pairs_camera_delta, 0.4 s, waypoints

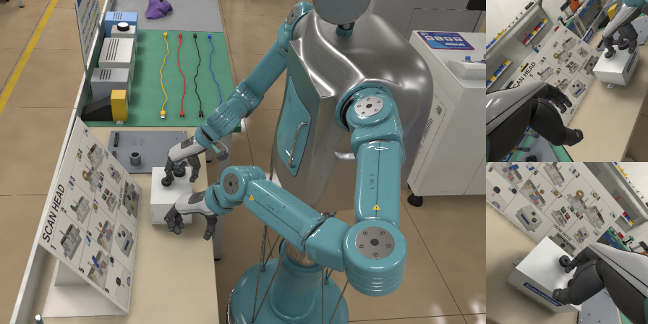R -170 44 1281, -9 76 64, -100 -6 -7, 25, tips 15 20 125, 14 76 125, 6 43 74. L -111 154 1023, -9 76 64, 95 25 -17, 49, tips 15 -15 124, 24 -78 125, 6 -79 125. Base. Camera 1775, 9 -76 -64

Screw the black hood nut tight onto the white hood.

R: position x=-7 y=+23 z=-28 rotation rx=+0.0 ry=-0.5 rz=-0.6 grip=-2 thumb thumb_x=+0 thumb_y=+0 thumb_z=+0 index index_x=+2 index_y=-4 index_z=+0 middle middle_x=+0 middle_y=+0 middle_z=-1 | L: position x=+0 y=+1 z=-1 rotation rx=+0.1 ry=+0.0 rz=+0.0 grip=-1 thumb thumb_x=+0 thumb_y=+0 thumb_z=+0 index index_x=+0 index_y=+0 index_z=+0 middle middle_x=+0 middle_y=+0 middle_z=+0 | base forward=+0 left=+0 turn_left=+0.1
